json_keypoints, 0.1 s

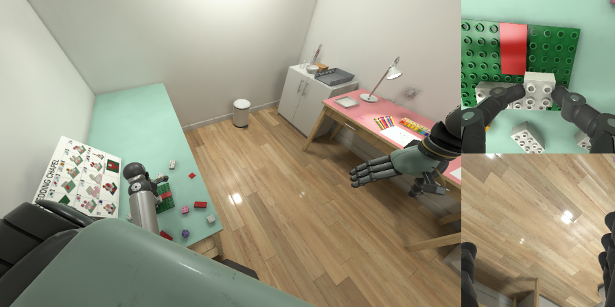R 491 -317 399, 0 0 -100, 0 100 0, 126, tips 0 -75 145, 23 74 147, 0 74 147, -23 74 147. L 317 491 64, -1 -2 -100, -68 -73 2, 25, tips 0 23 144, 23 -103 128, 0 -20 146, -23 -103 128. Base. Head 20 49. Camera 127 26 799, 62 22 -75, 34 -94 0
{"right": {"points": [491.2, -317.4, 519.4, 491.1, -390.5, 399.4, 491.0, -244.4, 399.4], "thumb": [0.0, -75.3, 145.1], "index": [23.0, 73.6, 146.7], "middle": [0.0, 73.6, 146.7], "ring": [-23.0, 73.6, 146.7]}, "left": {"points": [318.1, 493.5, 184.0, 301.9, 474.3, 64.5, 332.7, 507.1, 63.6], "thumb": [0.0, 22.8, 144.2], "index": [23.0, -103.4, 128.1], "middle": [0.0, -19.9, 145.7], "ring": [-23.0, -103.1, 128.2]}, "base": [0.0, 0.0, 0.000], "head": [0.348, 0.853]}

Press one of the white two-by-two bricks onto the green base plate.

{"right": {"points": [491.2, -317.1, 519.4, 491.2, -390.2, 399.4, 491.1, -244.1, 399.4]}, "left": {"points": [317.6, 493.7, 184.1, 306.7, 479.8, 64.5, 327.5, 501.8, 63.9], "thumb": [0.0, -0.5, 134.1], "index": [23.0, -103.7, 127.8], "middle": [0.0, 15.1, 128.5], "ring": [-23.0, -102.9, 128.5]}, "base": [-0.2, 0.0, 0.000]}
